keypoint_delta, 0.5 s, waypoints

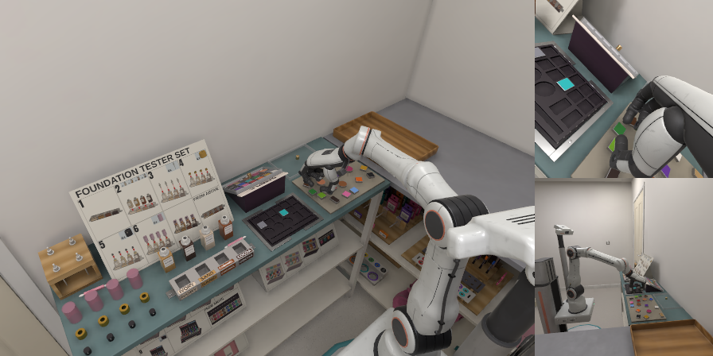R 184 882 954, 0 100 1, -79 -1 62, 11, tips 24 43 155, 25 90 157, 9 62 106, -14 58 93, -31 56 84. Base. Camera 930, 0 66 75, 100 0 0

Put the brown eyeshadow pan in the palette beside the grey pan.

R469522562499499503502500491t500500500i500500500m500500500r500500500l501500500 B500500500
